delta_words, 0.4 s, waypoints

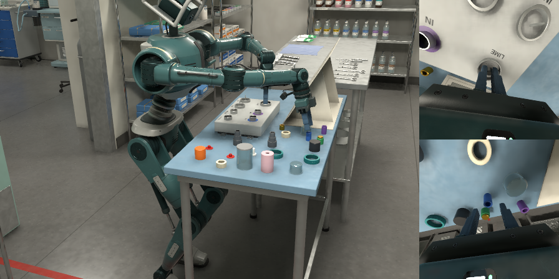R 387 661 1714, 23 97 -10, 38 0 92, 46. L 247 653 2023, 0 100 0, 12 0 99, 11. Base. Camera 728, -1 38 92, 100 3 0

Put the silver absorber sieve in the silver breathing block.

R right 3 down 27 near 3 tipaway 0 close 12 L right 0 tipaway 0 open 11 B500500500
